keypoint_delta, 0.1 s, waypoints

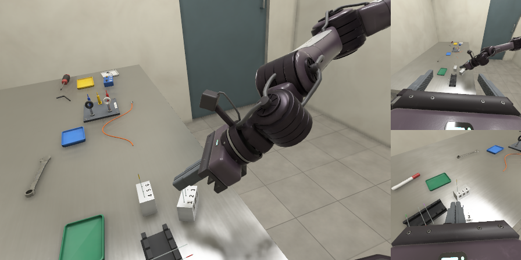R -54 308 363, -78 61 13, 17 0 99, 1. L 81 75 9, -46 24 86, 89 11 44, 110. Camera 397, -5 49 87, 100 9 0

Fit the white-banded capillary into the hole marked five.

R500499499500501497501501506 L500500500499501500499500500
